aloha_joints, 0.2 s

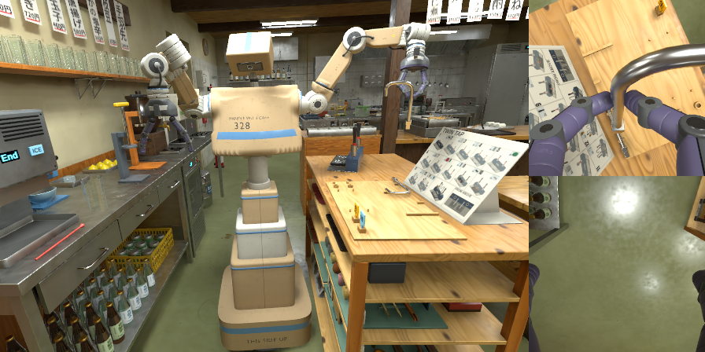R joints 129 7 -142 50 -84 57 28, 490 -282 1140, 0 0 -100, 0 100 0, 126, tips 0 -74 146, 0 74 147. L joints 170 26 117 71 71 66 -113, 327 566 1265, 36 -18 -91, -44 -90 0, 6, tips 0 14 145, 0 -9 146. Torso joints 528. Base. Camera 1314 -16 1296, -95 3 -30, 5 100 -4
[2.974, 0.451, 2.044, 1.244, 1.234, 1.158, -1.975, 0.05, 0.000, 0.014, 0.145, 0.000, -0.009, 0.146, 2.247, 0.115, -2.485, 0.877, -1.463, 0.999, 0.494, 1.00, 0.000, -0.074, 0.146, 0.000, 0.074, 0.147, 0.528, 0.000, 0.000, 0.000]

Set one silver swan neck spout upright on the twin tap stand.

[2.975, 0.452, 2.046, 1.243, 1.234, 1.161, -1.974, 0.00, 0.000, -0.002, 0.138, 0.000, 0.012, 0.136, 2.247, 0.116, -2.482, 0.878, -1.463, 0.997, 0.495, 1.00, 0.000, -0.074, 0.146, 0.000, 0.074, 0.147, 0.528, -0.062, 0.004, 0.022]
